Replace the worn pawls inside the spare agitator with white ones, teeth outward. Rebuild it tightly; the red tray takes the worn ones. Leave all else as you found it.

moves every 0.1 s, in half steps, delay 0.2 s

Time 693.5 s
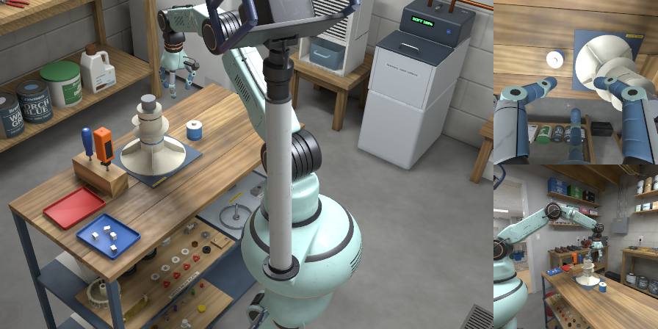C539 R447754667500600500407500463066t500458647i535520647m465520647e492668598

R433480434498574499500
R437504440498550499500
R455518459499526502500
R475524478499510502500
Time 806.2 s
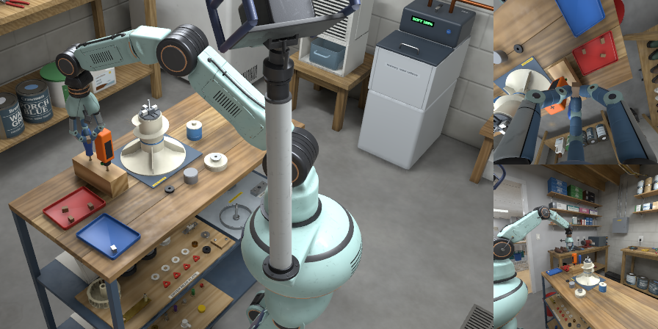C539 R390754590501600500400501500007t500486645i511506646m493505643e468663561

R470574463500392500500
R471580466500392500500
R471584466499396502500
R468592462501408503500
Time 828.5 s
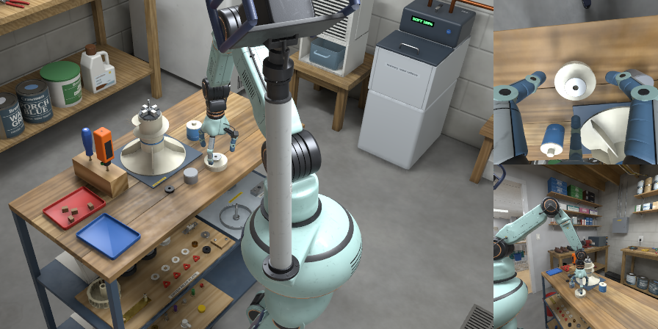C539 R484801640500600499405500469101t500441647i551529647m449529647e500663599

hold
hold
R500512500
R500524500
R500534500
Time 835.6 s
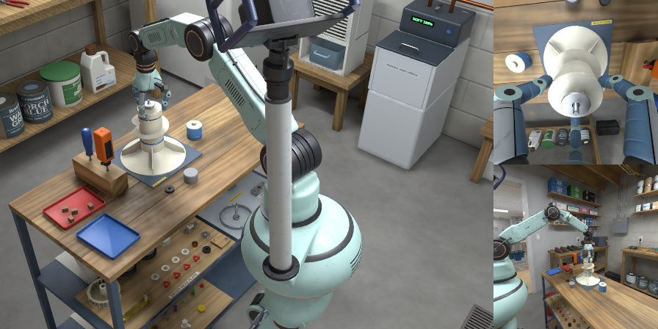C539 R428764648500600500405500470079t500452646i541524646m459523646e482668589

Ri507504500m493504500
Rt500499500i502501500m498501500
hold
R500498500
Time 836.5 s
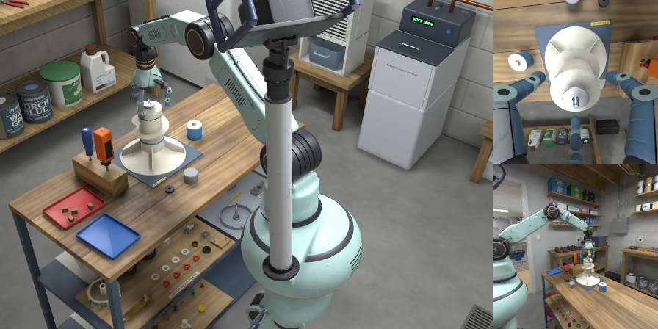C539 R428760648500600500405500470102t500441646i551530646m449529646e483666589

R507452483500496500500t500508500i495497500m506497500
R519464456500486500500t500514500i489494500m511494500
R531480428500470500500t500512500i489494500m511494500
R536500417500442500500i490494500m511494500
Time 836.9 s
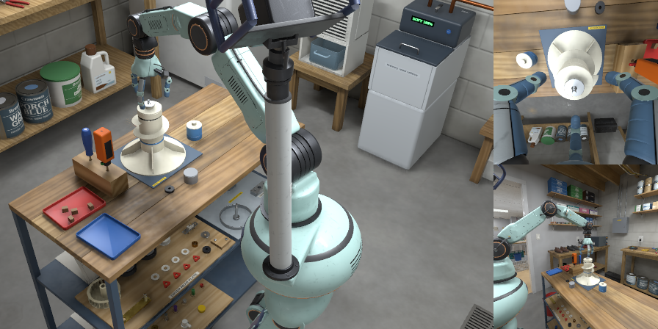C539 R429750646500600500406500467096t500445646i549528646m451528646e485661586

R536522417500416500500t500507500i490494500m510494500
R533552425499408497500t500511500i490494500m510494500
R528576431499414497500t500511500i491495500m505497500
R523590442500424500500t500505500i496497500m504497500
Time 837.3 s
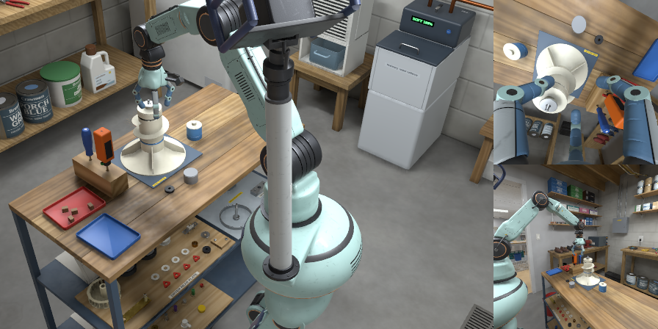C539 R437752628499600501433500426068t500457646i536521647m465521647e492649574

R521596450500432500500i500499500m501500500
R520600454500434500500t500505499i494496498m508495498
R518602458500432500500t500503500i498499500m502499500
R517602460500430500500t500507499i491495498m509495498
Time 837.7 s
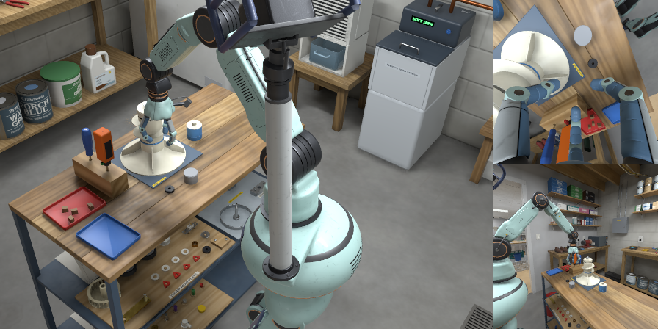C539 R442772615500600500484500401055t500464646i531517647m469518647e490649572

R517600460500430500500t500500501i500500501m500500501
R516594463500446500500i502501501m498501501
R513582471500468500500t500497501
R508560482500484500500
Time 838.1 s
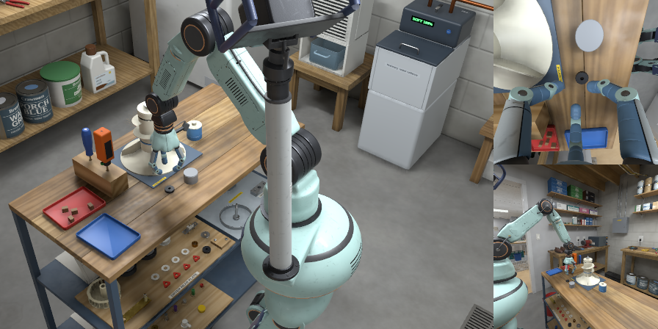C539 R446795606500600500536500407043t500469646i525514646m475515646e482657576

R504540491i501501500
R502518496
R501506498
hold
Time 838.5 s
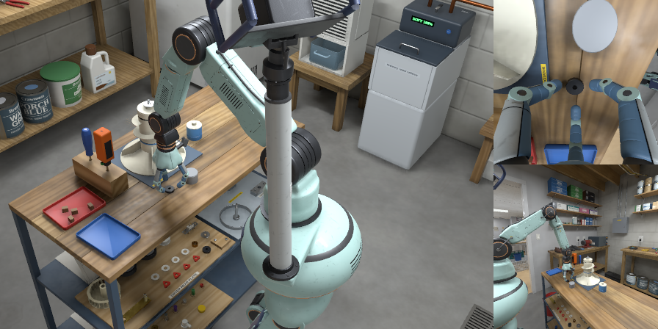C539 R448807603501600500546500411049t500467647i528516647m472516647e476665579

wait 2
R499510502
R498520504t500501500i499500500m501499500
R498522504t500505498i494497498m506497498
R499518502t500501500i499500500m501500500
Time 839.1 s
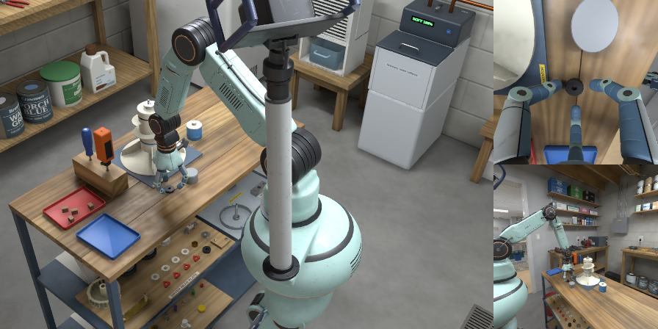C539 R448808603500600500546500411050t500467647i528516647m472516647e475666579

R500512500t500506498i494496498m506496498
Rt500499501i501500501m500500501
Rm499501501
Rt500503501i497498501m502499501
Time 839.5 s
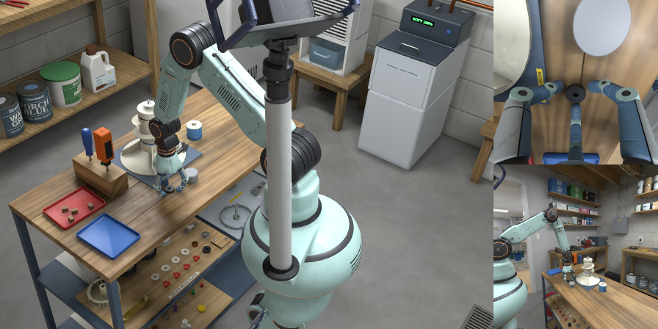C539 R447812603500600500546500411043t500470646i525515646m475515646e474669581

Rt500510500i496498500m504498500
Rt500505500
Rt500505500i496498500m504497500
Rt500503500i496498500m504498500
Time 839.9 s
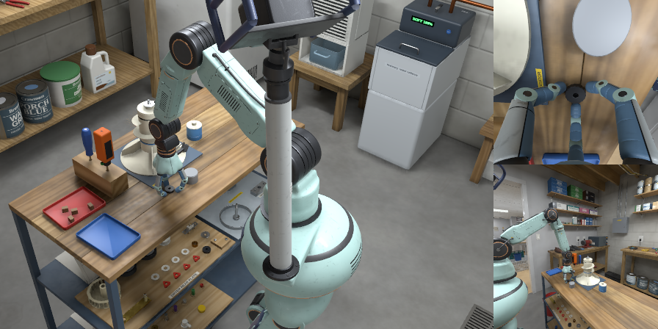C539 R447812603500600500546500411034t500476647i522513646m478513647e474669581

Ri496498500m504498500
Rt500504498i495497498m505497498
Rt500509496i489493495m511493495
Rt500513494i484491491m516491491
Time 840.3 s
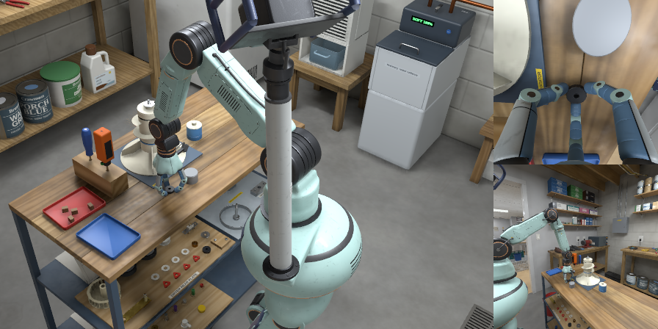C539 R447812603500600500546500411029t500478647i520512647m480511647e474669581

Ri485491492
hold
hold
R499484502
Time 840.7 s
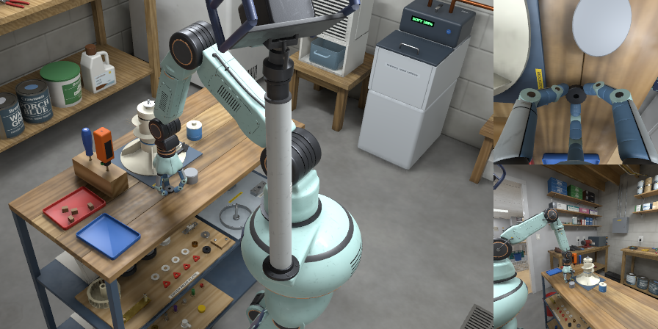C539 R447812603500600500546500411026t500480646i518511646m482510646e474669581

R498466504
R496442509
R492424518
R487410529500498500500
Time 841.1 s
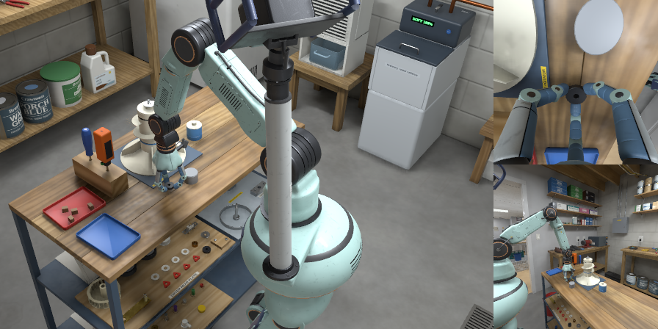C539 R447807604500600500546500411026t500480646i518511646m482510646e475666580

R485402539
R484400543500498500500
R482400542500496500500
R480400546
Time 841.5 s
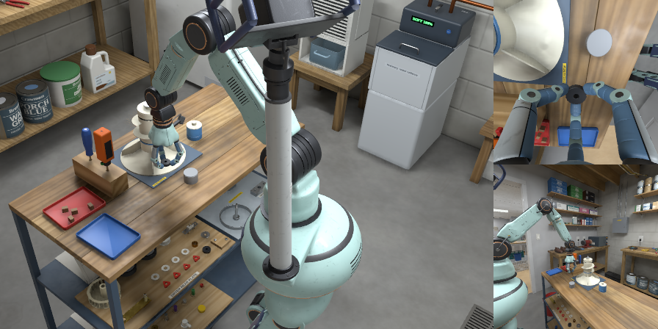C539 R444786611500600500546500411026t500480646i518511646m482510646e483655576

R479402550
R474406554500498500500
R474414561500496500500
R469426572498496499500
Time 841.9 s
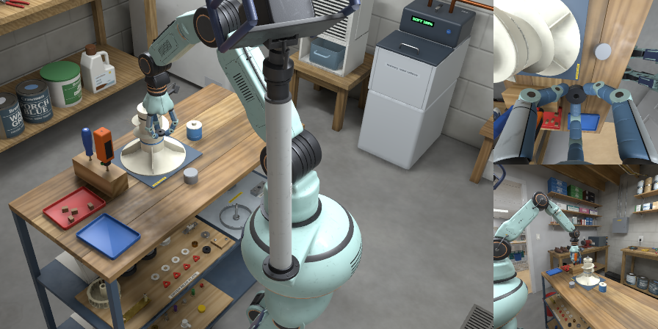C539 R439764621500600500548500412026t500480646i518511646m482510646e490649573

R465442581498496499500
R463466584
R464486578502498501500
R475506559
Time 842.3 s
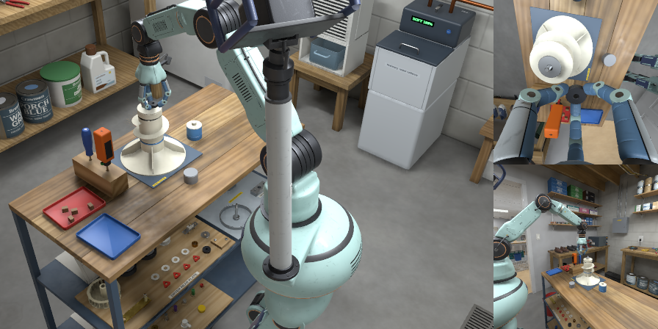C539 R432749638500600499551499414026t500480646i518511646m482510646e489652578

R486516533
R494512513i487491493m514493493
R498504504
hold
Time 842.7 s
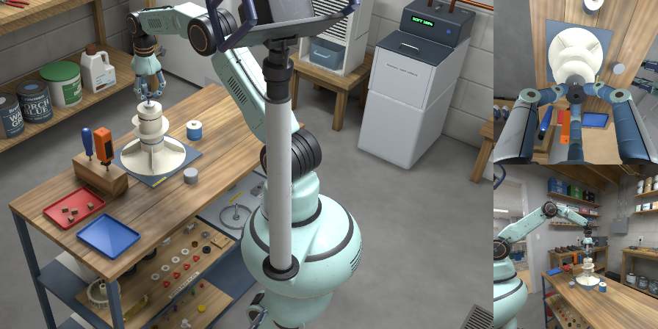C539 R428750648500600500551500414026t500480646i518511646m482510646e485662586

hold
hold
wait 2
R500510500
R500520500
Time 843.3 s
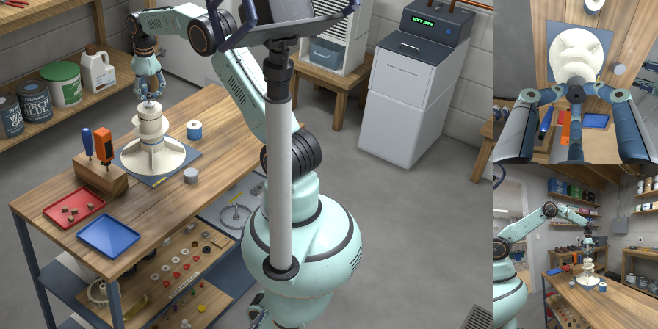C539 R428750649500600500551500414026t500480646i519510646m482510646e485663587

R500522500
R500518500
R500510500
R500504500
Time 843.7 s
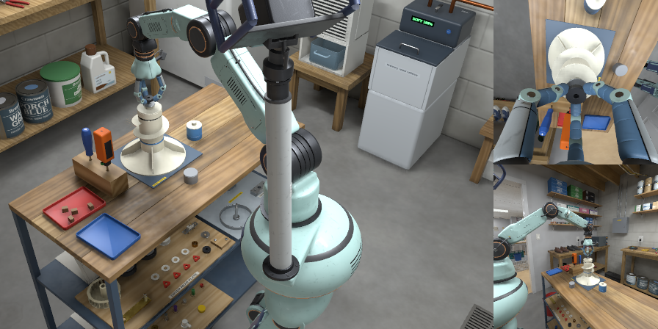C539 R428754649500600500551500414026t500480646i519510646m482510646e484664587

hold
hold
R500502500500546500500
R500502500498592499500
R500502500498608499500
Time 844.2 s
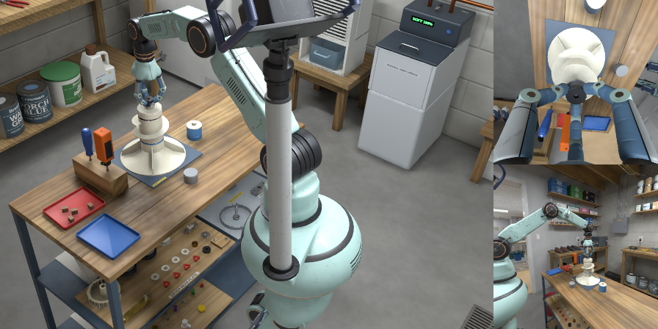C539 R428755649500600500547500412026t500480646i519510646m482511646e484664587

R500502500500612500500
R500502500500610500500
R500502500498610499500
R500502500498608499500i485492492m513491493
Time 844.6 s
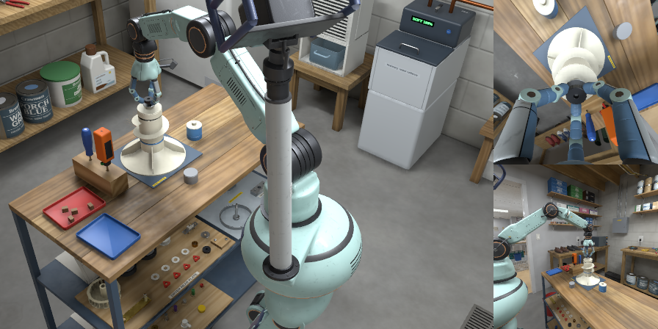C539 R428755649500600500467500406026t500480646i519510646m482511646e484664587

R500502500500610500500
R500502500500610500500
R500502500500610500500
R500502500500608500500
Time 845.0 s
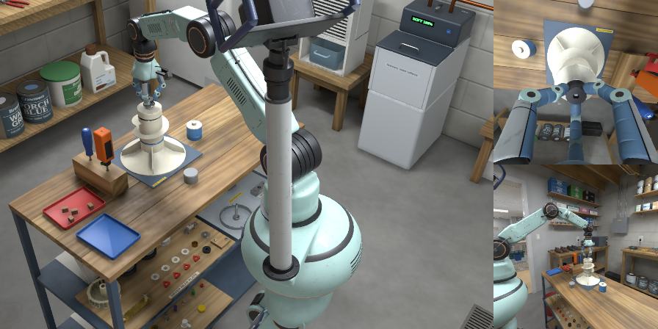C539 R428755649500600500408500461026t500480646i519510646m482510646e484664587

R500502500499608502500
R500502500499608502500
R500502500500610500500
R500502500500608500500
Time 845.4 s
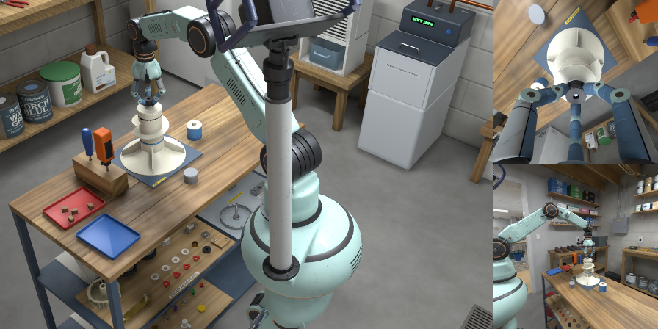C539 R428755649500600500409500542026t500480646i519510645m482510646e484664587

R500502500500610500500
R500502500499610502500
R500502500499610502500
R500502500500610500500
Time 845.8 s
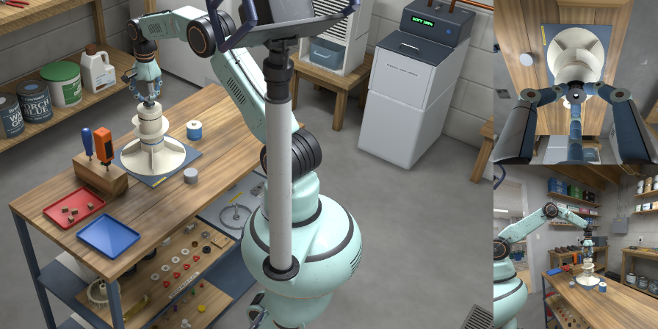C539 R428755648500600500470500595026t500480646i519510645m482510646e484664587

R500502500500608500500
R500502500500608500500
R499502502500610500500
R499502502500608500500
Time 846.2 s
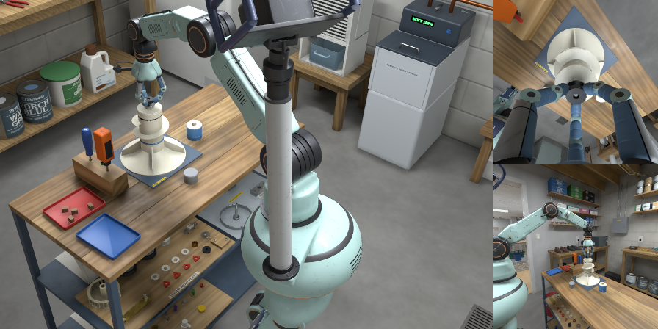C539 R428755648500600500551500586026t500480646i519510645m482510646e484664587

R500502500500610500500i486493493
R500502500500610500500
R499502502500610500500t500509496i489494495m510494495
R499502502500610500500t500503499i496498499m504498499
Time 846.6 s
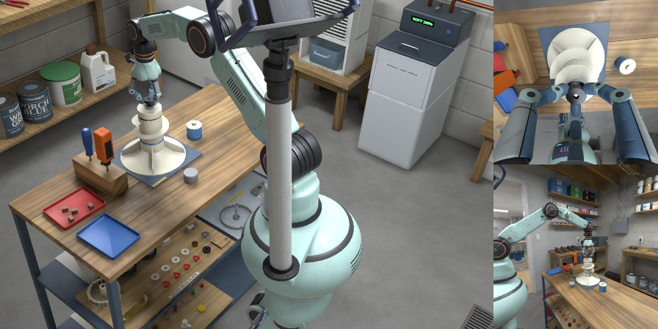C539 R428755648500600500598500520026t500480646i519511645m482510646e484664587

R500502500500600500500t500499500i501500500m499500500
R500502500500564500500t500497500i503501500m498501500
Rt500495500i504502500m496502500
Rt500491500i508505500m492504500
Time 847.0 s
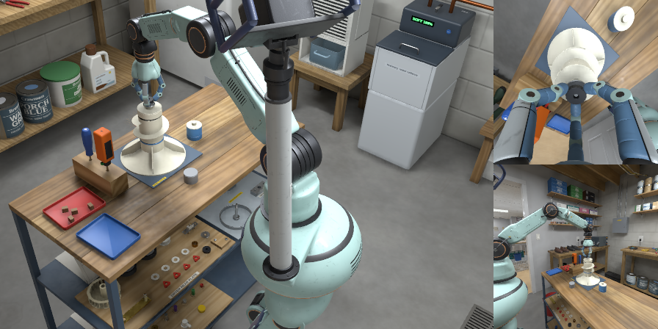C539 R428755648500600500585500447029t500478646i520511646m480511646e484664587

R500500500500500500500i506504500
Rm496503500
R500500500500478500500t500499500i501501500
R500500500500434500500i500500501
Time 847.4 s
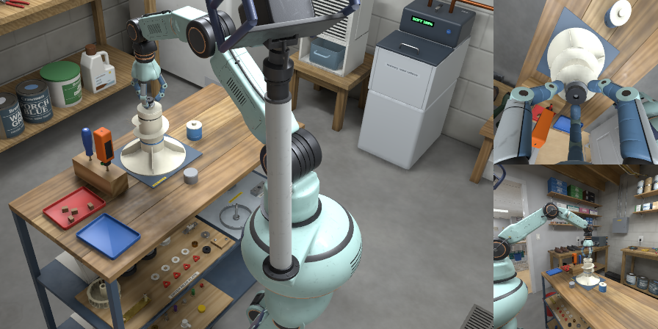C539 R428755648500600500582500443045t500469646i527515646m474515646e484664587

R500500500500402500500
R500500500500394500500
R500500500500392500500
R500500500500390500500
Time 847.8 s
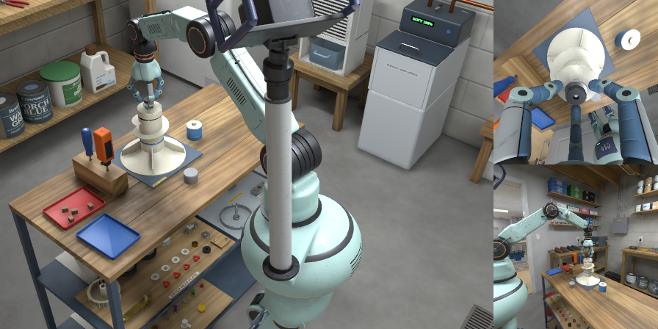C539 R428755648500600500600500493046t500469646i527515647m473516646e484664587

R502500501500392500500
R502500501500392500500
R500500500500392500500
R500500500500392500500
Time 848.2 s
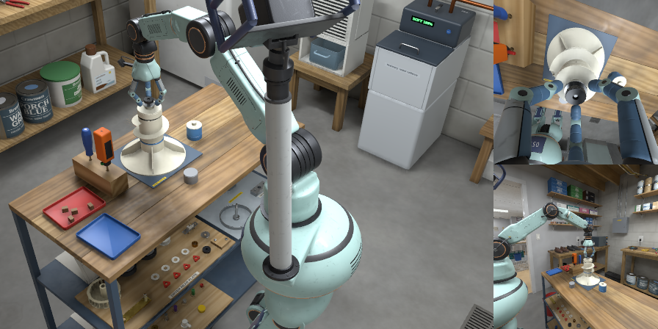C539 R428755649500600500572500570046t500469646i527515647m473516646e484664587

R500500500500390500500
R500500500500390500500
R500500500500390500500
R500500500500392500500
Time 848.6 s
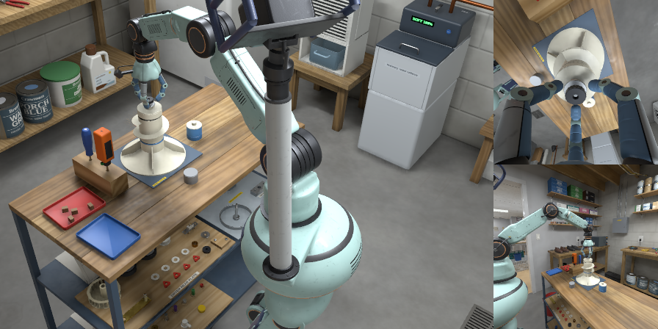C539 R428755649500600500497500600046t500469646i527515647m473516646e484664587

R500500500500392500500
R500500500500390500500
R500500500500392500500
R500500500500390500500
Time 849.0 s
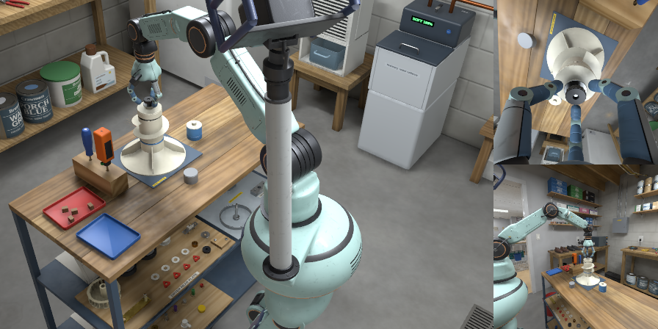C539 R428755648500600500424500565046t500469646i527515647m473516646e484664587

R500500500500390500500
R500500500500392500500
R500500500500392500500
R500500500501392498500
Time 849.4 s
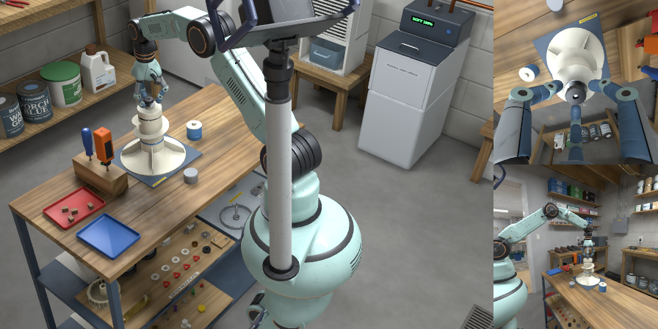C539 R428755648500600500401500486046t500469646i527515647m473516646e484664587

R500500500503392499500
R500500500500392500500
R500500500500392500500t500510500i490495500m508495500
R500502500500392500500t500503500i496498499m503498500
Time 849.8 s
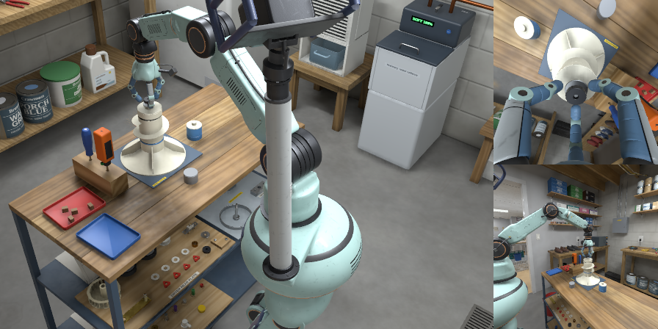C539 R428755649500600500444500417046t500469646i527515647m473516646e484664587

R500500500500412500500t500502500i497498500
R500500500500454500500t500505500i495497500m504498500
Rt500505500i496498500m503498500
Rt500505500i496498500m503498500
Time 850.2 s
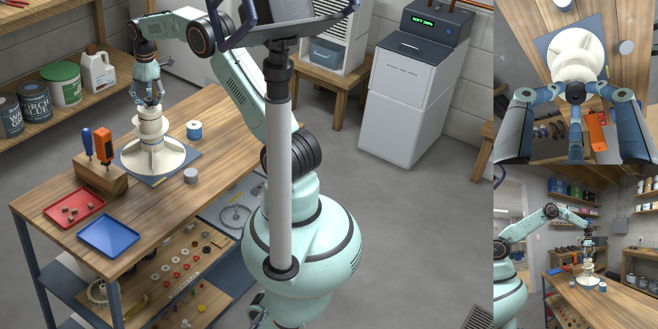C539 R428755649500600500510500401036t500473647i522513646m477513646e484664588

Rt500501500
R498500499500522500500t500504498i494496497m504497498
R498500499500566500500t500507497i490494495m508495496
R500500500500598500500t500509496i487493494m511494495
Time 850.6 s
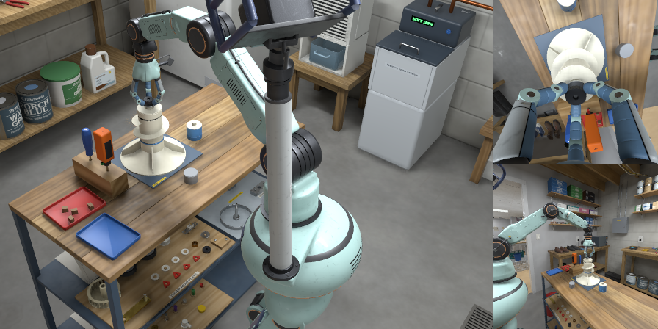C539 R428755649500600500510500400029t500478647i519511647m480512646e484664588

R500498500500606500500t500510496i486493493m511493495
R500498500500608500500t500511495i484493492m512493494
R500498500500610500500t500512494i483492491m513492493
R500498500500608500500t500512495
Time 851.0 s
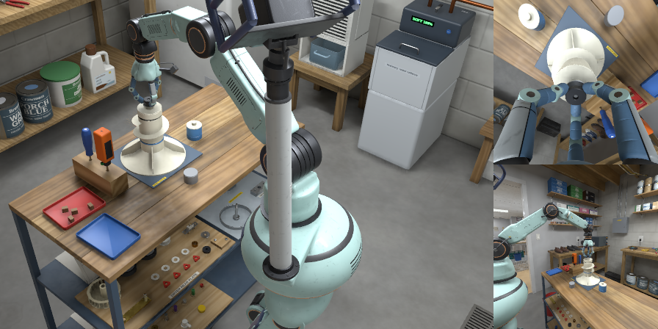C539 R428755648500600500442500419026t500479646i519510646m482511645e484664587

R500498500500608500500
R500498500500610500500
R499498502500610500500
R499498502499608502500
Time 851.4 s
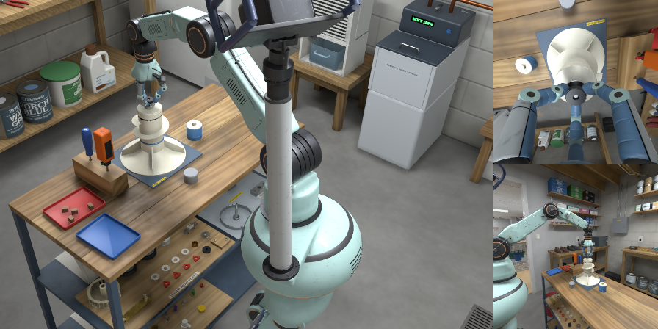C539 R428755648500600500401500489025t500480646i518510646m482511645e484664587

R500498500499608502500
R500498500500610500500
R499498502500608500500
R500498500500608500500
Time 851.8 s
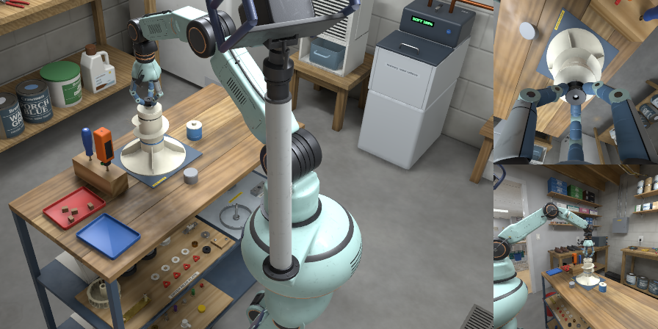C539 R428756648500600500425500566025t500479646i518510646m482511645e484664588

R500498500500610500500
R500498500500610500500
R500498500500610500500
R500498500500608500500
